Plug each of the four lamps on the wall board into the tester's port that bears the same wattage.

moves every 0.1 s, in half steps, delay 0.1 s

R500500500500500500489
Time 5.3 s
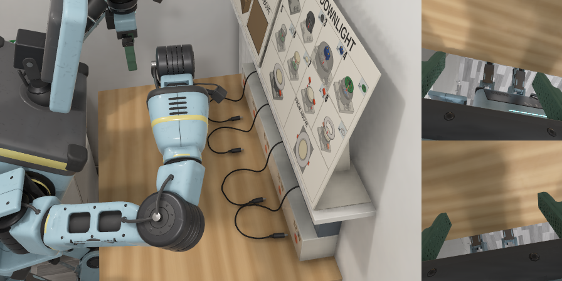C544 R483703456500600500515500401110e480684387 L449687519500600499516499401110e434669585

R513512495501500496500e495496487 L510512503501500496500e495500504
R531530487501502491472e488490466 L525528506502500489500e488502513
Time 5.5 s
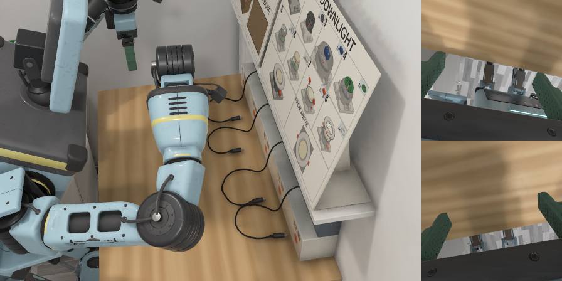C544 R483704456500600500515500401101e480684387 L449687519501600499516499401110e434669585

R551548478501504485500e480486450 L541546509502500482500e487510517
R568562470503504480478e475484441 L555560512503500478500
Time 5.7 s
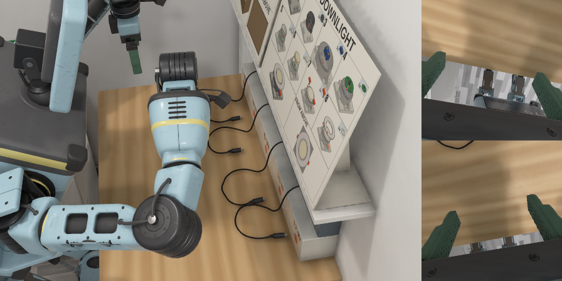C544 R487708454505600500514500401081e479683384 L453691520506600500516499401110e433670586

R577568466505504477500e481504445 L563570516505500473500
R579568466504506475478e489524457 L565572515505500471500
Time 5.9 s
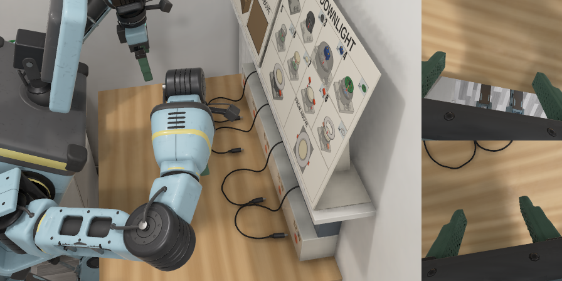C544 R495715450513599501512500401063e476681378 L459698521515599502516499401110e432672589

R577570466502506476500 L565570515505500471500
R577568466502504476482 L563568516505500473500
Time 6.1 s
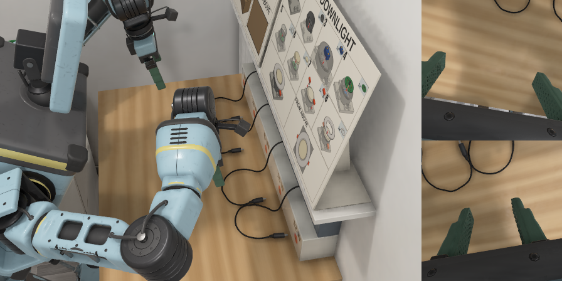C544 R504723446522598502510499400045e475683373 L466706523526597504516499401110e433677591

R575570467503504478500 L553558513504500475500
R576572469503504480491 L541544509502500480500
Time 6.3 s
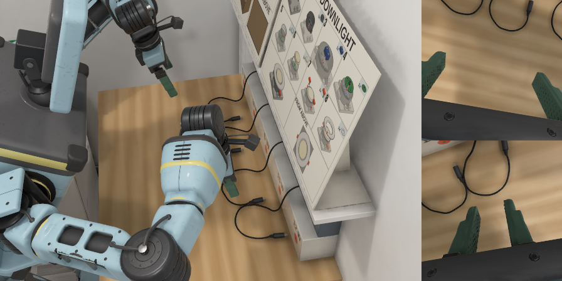C544 R512730442530595502508499400031e475688369 L473714525535594506516500401110e433682593

R574574474504504482500 L525526504500500489500
R572576477504504486500 L510510503501500496500
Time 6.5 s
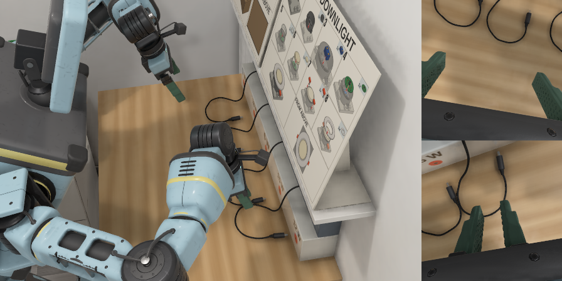C544 R521738439537593502507500400022e474693366 L477718526541591506516499401110e433685594

R561568481501502491500
R547556488e502520499
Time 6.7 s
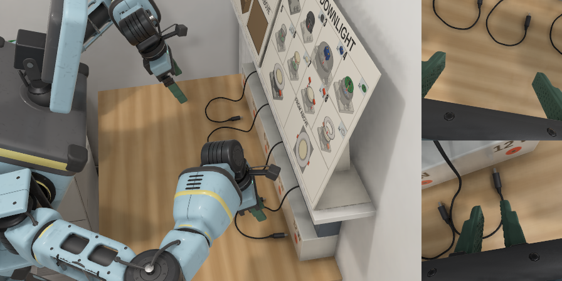C544 R528747436541591502506500400022e474698365 L478718526542591506516499401110e433686594

R528534494e504512505
Re500504500
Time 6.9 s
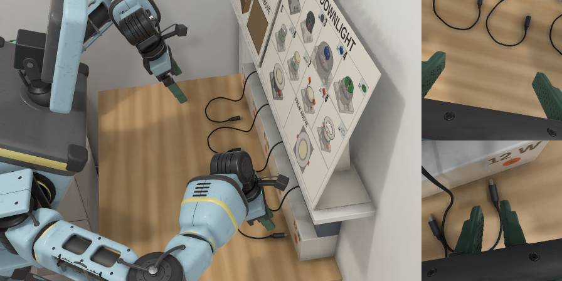C544 R533752435542591502506500400022e475701365 L478718526542591506516499401110e433686594

hold
R500498500
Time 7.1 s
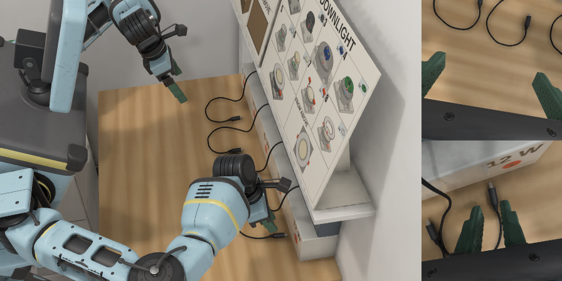C544 R533753435542591502506500400022e475701365 L478718526542591506516499401110e433686594

R500504500
L500500500
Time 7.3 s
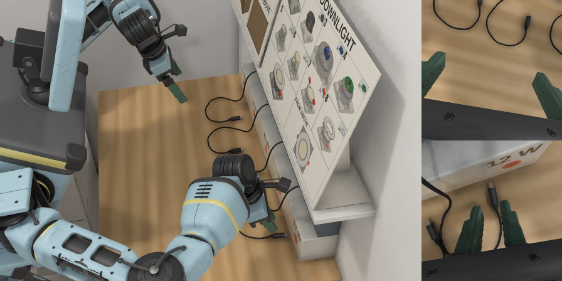C544 R533753435542591502506500400022e475701365 L478718526542591506516499401110e433686594

R501502502
R506516500
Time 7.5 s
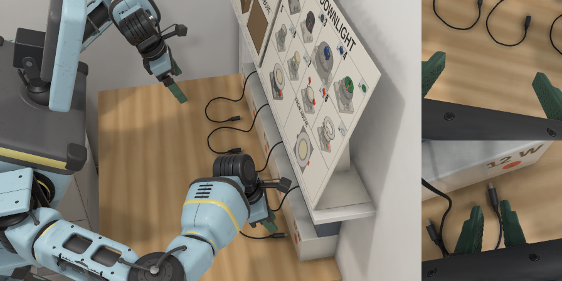C544 R533753435542591502506500400022e475701365 L478718526542591506516499401110e433686594

R513530500
R516542498502500499500
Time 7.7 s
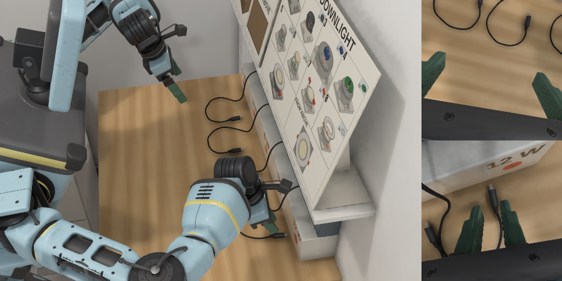C544 R534755435542591502506500400022e475702366 L478718526542591506516499401110e433686594

R516544498
R513538500
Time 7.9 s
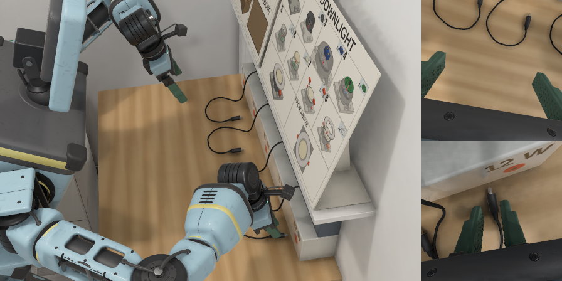C544 R536760434542591503506500400022e475704366 L478718526542591506516499401110e433686594

R509526501
R504512501
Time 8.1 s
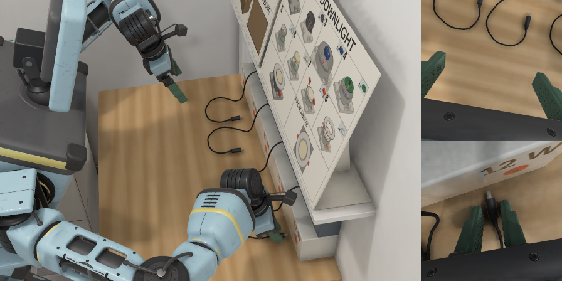C544 R537764434542591503506500400022e476707367 L478718526542591506516499401110e433686594

hold
R500502500500500500478
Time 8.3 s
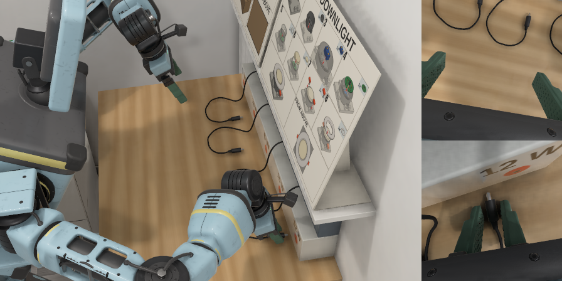C544 R537764434542591503506500400022e476707367 L478718526542591506516499401110e433686594

hold
hold
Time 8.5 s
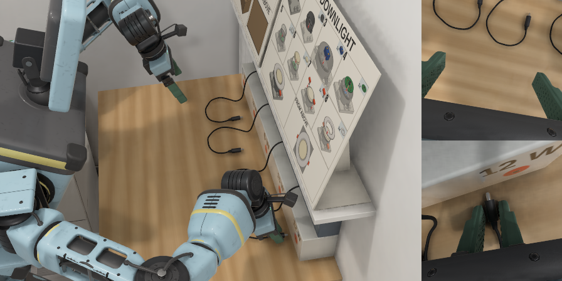C544 R537764434542591502505500400012e476707367 L478718526542591506516499401110e433686594

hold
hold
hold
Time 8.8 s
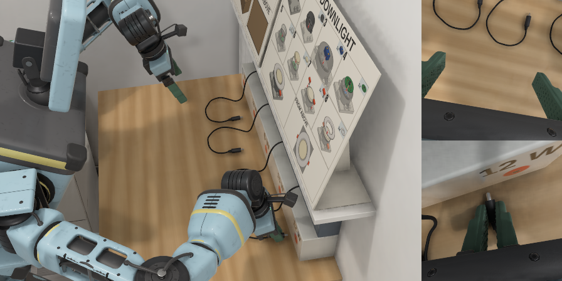C544 R537764434542591503506500400011e476707367 L478718526542591506516499401110e433686594

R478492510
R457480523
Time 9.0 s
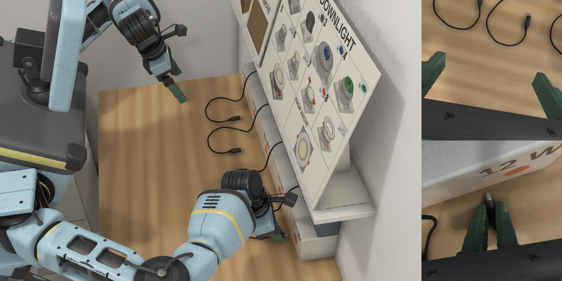C544 R535764435542591503506500400011e476707367 L478718526542591506516499401110e433686594

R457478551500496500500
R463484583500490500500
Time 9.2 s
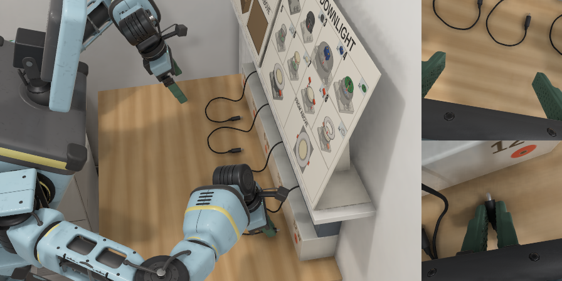C544 R532762438543590503506501400012e476706367 L478718526542591506516499401110e433686594

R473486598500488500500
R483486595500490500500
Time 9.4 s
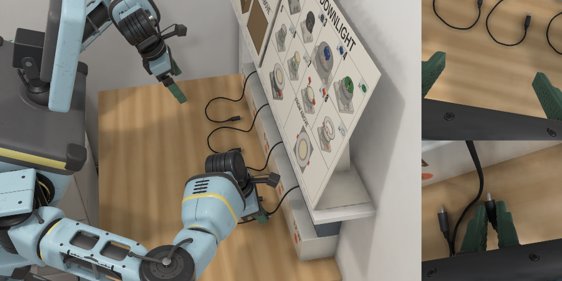C544 R528760449542590505510500401012e478705372 L478718526542591506516499401110e433686594

R504484571500492500500
R522482543
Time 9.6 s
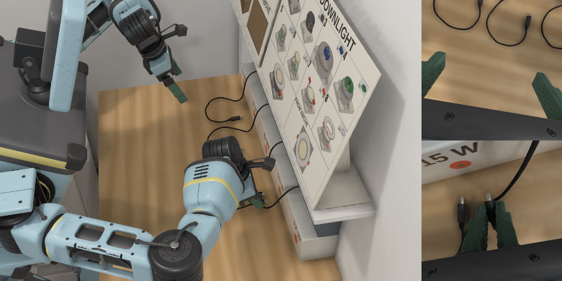C544 R527759458542591506514500401011e481705380 L478718526542591506516499401110e433686594

R519486519
R508496506
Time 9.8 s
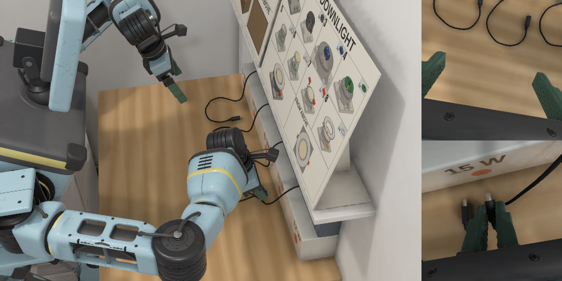C544 R530757462542591506515500401011e483704385 L478718526542591506516499401110e433686594

hold
hold
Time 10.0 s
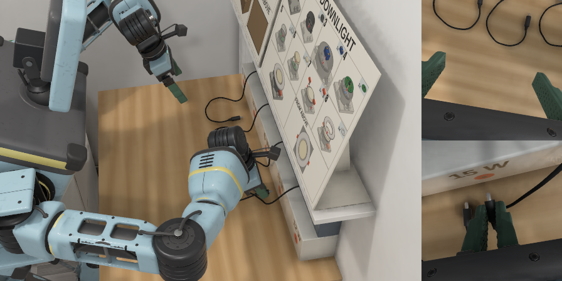C544 R530757462542591507515500401011e483704386 L478718526542591506516499401110e433686594

hold
hold
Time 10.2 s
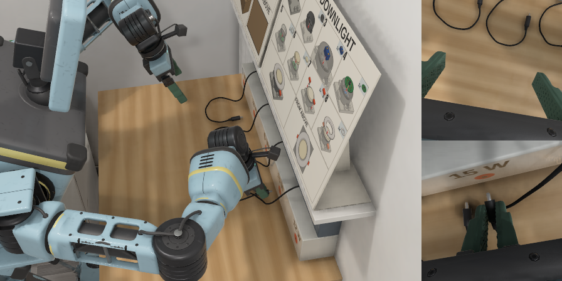C544 R530757462542590507515500401011e483704386 L478718526542591506516499401110e433686594

R511498502498500505500
R522496503496500508500
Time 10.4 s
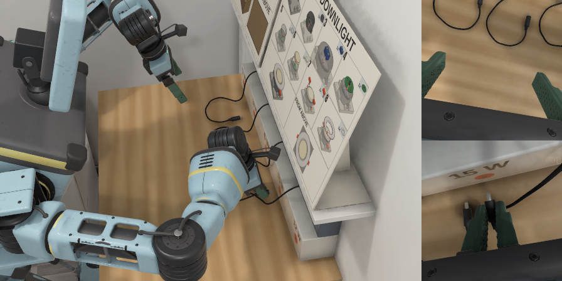C544 R531757462542591506515500401011e483704386 L478718526542591506516499401110e433686594

R525498504496500506500
R520500503
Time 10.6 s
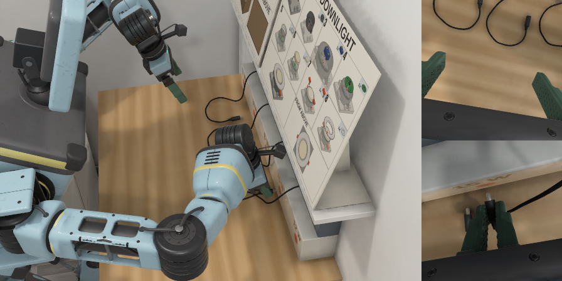C544 R533756463539592505515499401011e484704388 L478718526542591506516499401110e433686594

R518500502500500500500
R518500502
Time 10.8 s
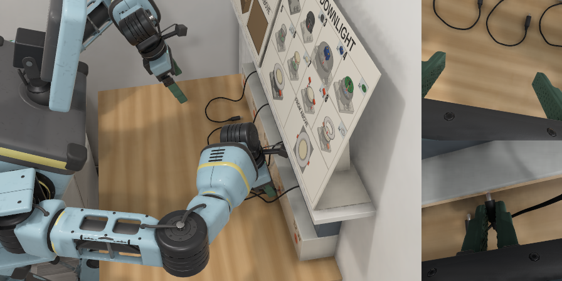C544 R535757463538592504515498401011e484704390 L478718526542591506516499401110e433686594

R520498503
R522498503
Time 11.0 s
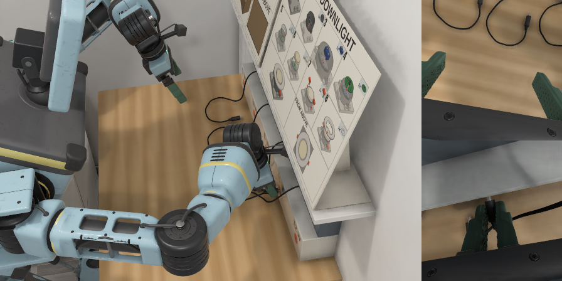C544 R536757463537593504515499401011e484704391 L477718526542591506516499401110e433686594

R520498503
hold
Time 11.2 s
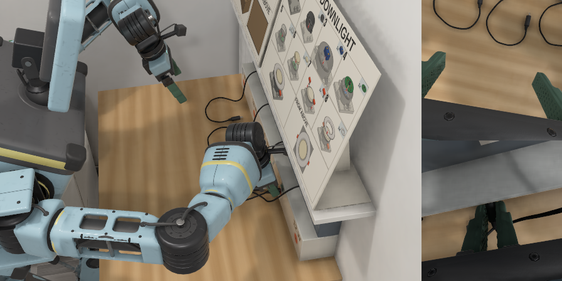C544 R537757463536593504515498401011e484704392 L477718526542591506516499401110e433686594

hold
hold
R504500501
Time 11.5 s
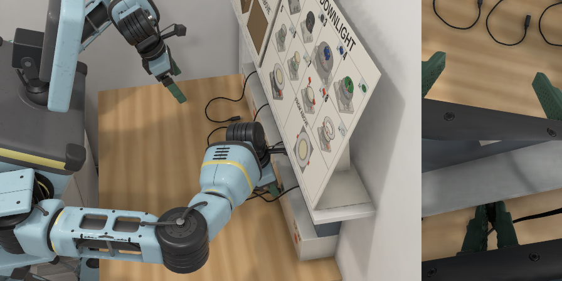C544 R537757463536593504515498401011e484704392 L477718526542591506516499401110e433686594

R497500499e498492488
R496498499
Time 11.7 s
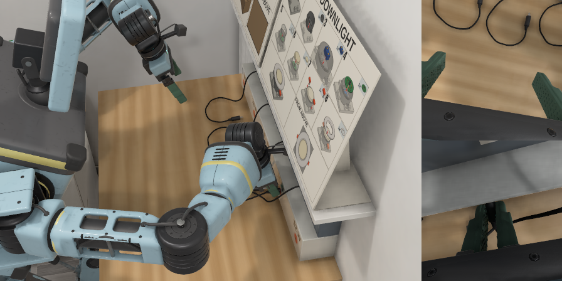C544 R537757463537593504515499401011e484704392 L478718526542591506516499401110e433686594

hold
hold
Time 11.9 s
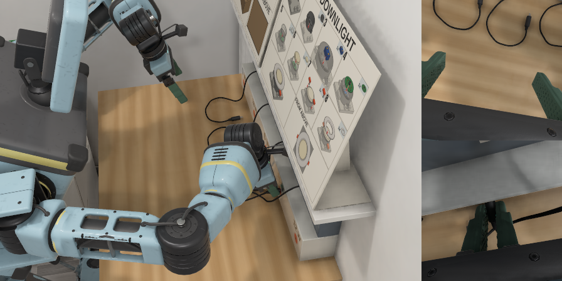C544 R537757463538592505515499401011e484703391 L478718526542591506516499401110e433686594

hold
R496498499500500500514
R496498499500500500510
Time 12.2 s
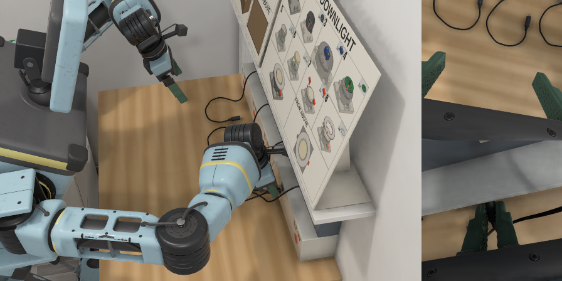C544 R537757463538592505515499401011e484703391 L478718526542591506516499401110e433686594

hold
R500500500
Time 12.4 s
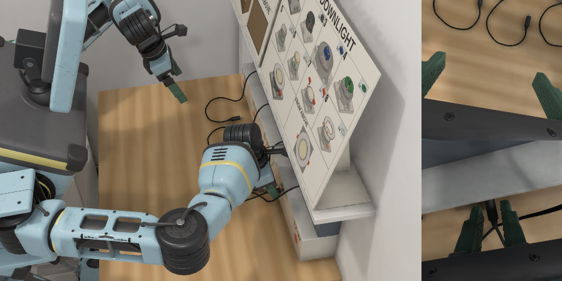C544 R537756463538592505515499401024e484703391 L478718526542591506516499401110e433686594

hold
hold
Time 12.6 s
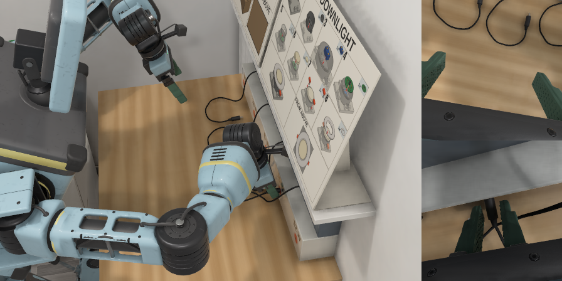C544 R537756463538592505515499401021e484703390 L478718526542591506516499401110e433686594

hold
R492474501
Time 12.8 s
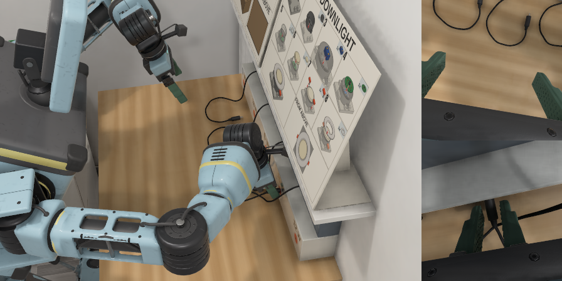C544 R537756463538592505515499401021e484703390 L478718526542591506516499401110e433686594

R478450504500502500500
R452454521501514497500
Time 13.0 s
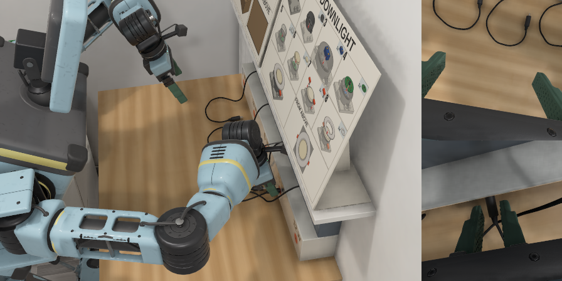C544 R536753463539592505515499401021e484702390 L478718526542591506516499401110e433686594

R433482538501524496500
R447512542501520496500
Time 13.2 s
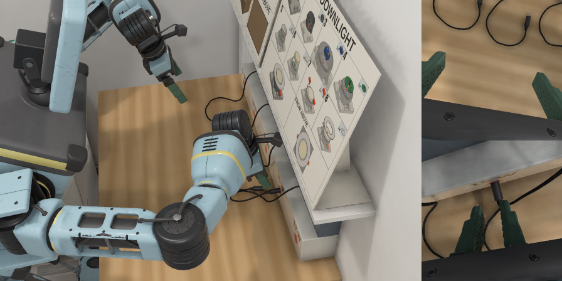C544 R529748466540592503508500400021e484699391 L478718526542591506516499401110e433686594

R473530533501512496500
R489524517
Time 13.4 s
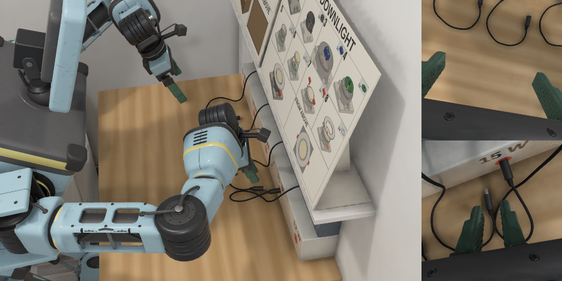C544 R524751471542591500501499400021e485699395 L478718526542591506516499401110e433686594

R496508506
hold
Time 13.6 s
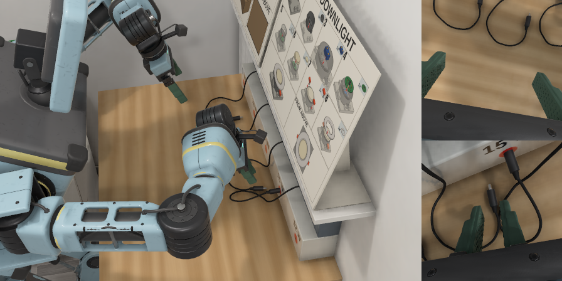C544 R524753472542591500500499400021e485700397 L478718526542591506516499401110e433686594

hold
R507516502
R511532502
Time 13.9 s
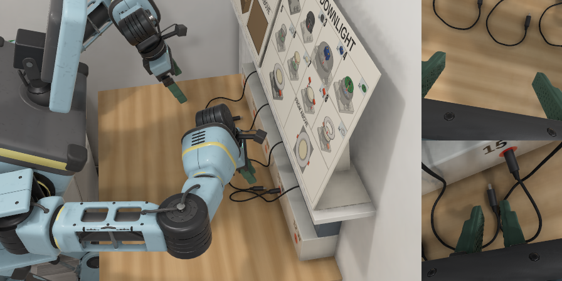C544 R524753472542591500500500400021e485700397 L478718526542591506516499401110e433686594

R514542504
R514544504498498501500
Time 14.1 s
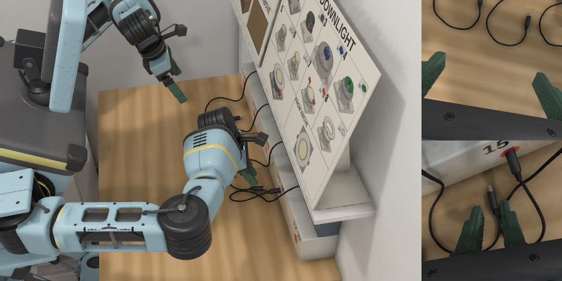C544 R525756473542591500500500400021e485702398 L478718526542591506516499401110e433686594

R511538502
R509528501
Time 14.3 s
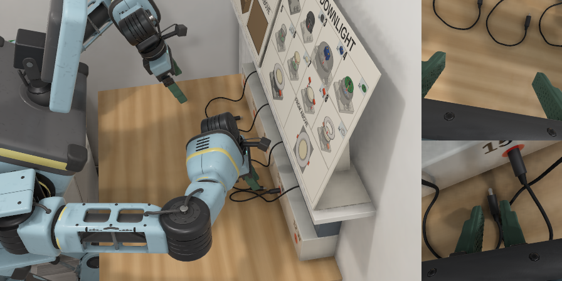C544 R527761473542591499501499400021e485704399 L478718526542591506516499401110e433686594

R504514501
hold
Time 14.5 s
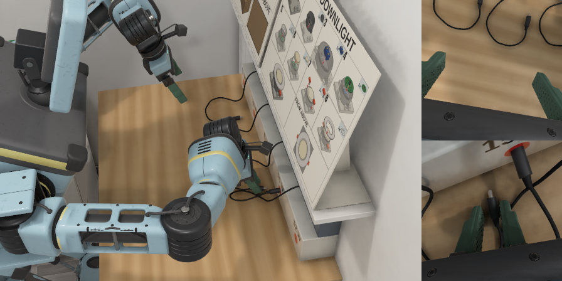C544 R527764473542591499501499400021e485706400 L478718526542591506516499401110e433686594

R502506499503500501478
hold
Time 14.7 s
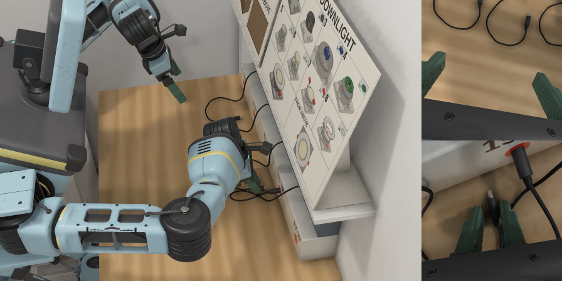C544 R527764473542591499501498400021e485706400 L477718526542591506516499401110e433686594

R500506500500500500500
hold
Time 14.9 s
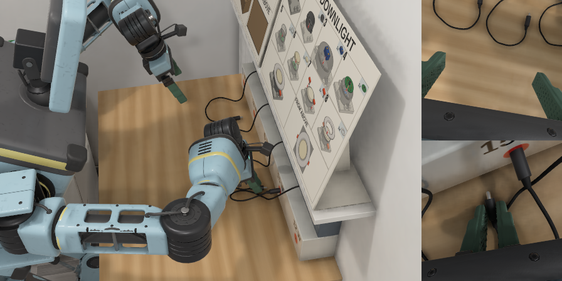C544 R528764473542591500501499400012e485706399 L478718526542591506516499401110e433686594

hold
hold
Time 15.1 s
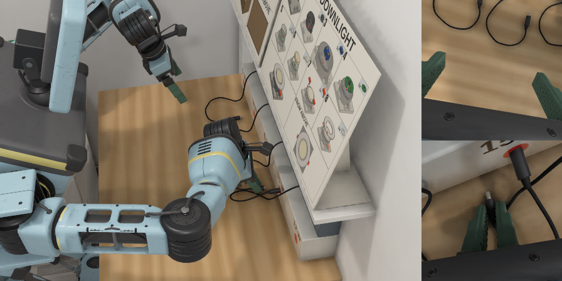C544 R528764473542591499501498400011e485706399 L478718526542591506516499401110e433686594

R490484501
R482458496
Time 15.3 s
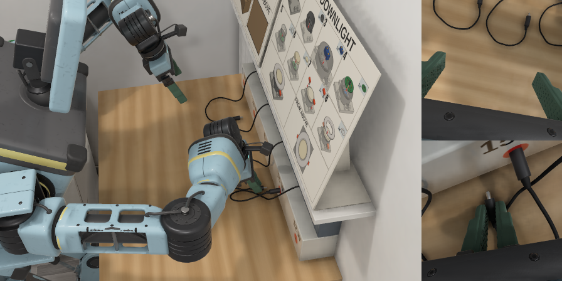C544 R528764473542591499501498400011e485706399 L478718526542591506516499401110e433686594

R478434480
R478430461500496500500
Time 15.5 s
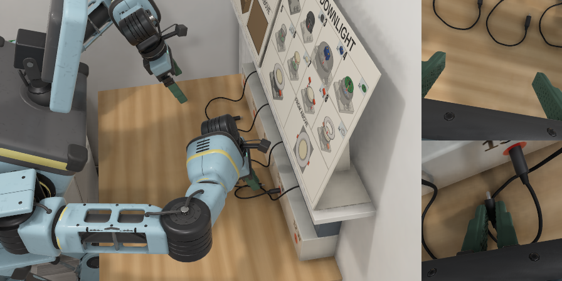C544 R526760473542591500501499400011e485704398 L478718526542591506516499401110e433686594

R491450433500494500500
R507480413501492502500
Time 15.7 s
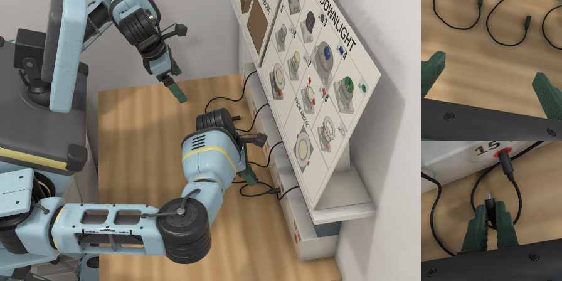C544 R523752469542591500502499400011e484700393 L478718526542591506516499401110e433686594

R517498405501492502500
R519502402500492500500
